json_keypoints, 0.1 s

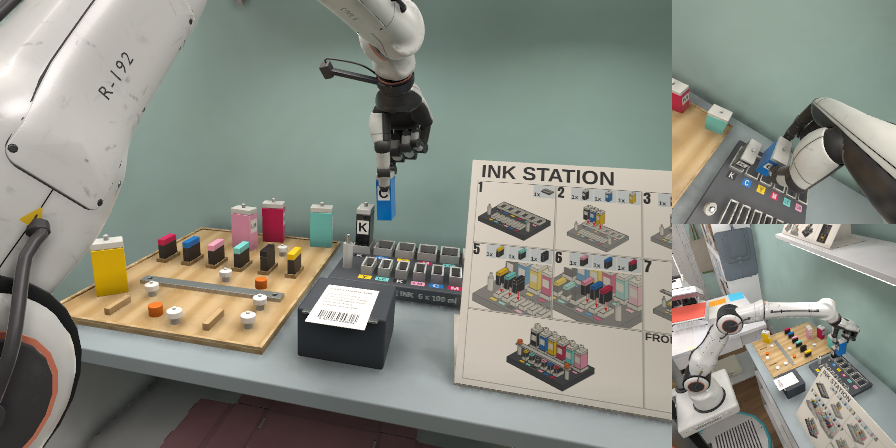R 809 -143 188, -1 -2 -100, 100 -5 -1, 28, tips 21 33 176, 21 99 178, 9 64 89, -14 60 80, -31 60 72. Base. Camera -72 -251 347, 93 23 -28, 24 -97 2
{"arm": {"points": [809.6, -139.9, 308.0, 785.0, -141.3, 188.1, 832.8, -143.8, 187.9], "thumb": [21.0, 32.6, 176.4], "index": [21.3, 99.0, 177.8], "middle": [9.0, 64.4, 88.7], "ring": [-14.1, 60.4, 79.8], "little": [-31.2, 59.9, 72.5]}, "base": [0.0, 0.0, 0.000]}

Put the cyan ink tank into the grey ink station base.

{"arm": {"points": [809.5, -145.7, 271.9, 792.5, -147.1, 152.0, 825.3, -147.6, 151.9], "thumb": [21.4, 41.5, 174.7], "index": [22.3, 90.2, 176.3], "middle": [9.1, 64.4, 88.6], "ring": [-14.3, 60.8, 79.7], "little": [-30.7, 59.8, 72.4]}, "base": [0.1, -0.2, 0.000]}
